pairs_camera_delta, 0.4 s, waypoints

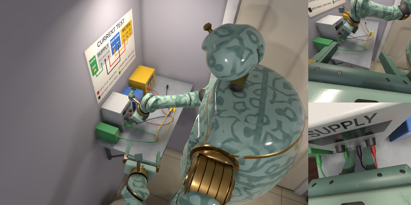R -118 92 1216, -49 43 75, 38 -67 63, 23. L -41 197 925, 9 -46 88, 96 27 4, 110. Base. Camera 993, 0 -69 -72

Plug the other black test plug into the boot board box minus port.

R: position x=+36 y=-38 z=-1 rotation rx=-0.4 ry=+11.3 rz=+10.3 | L: position x=+0 y=+0 z=+0 rotation rx=-0.2 ry=+0.2 rz=-0.9 | base forward=+0 left=+0 turn_left=+0.0
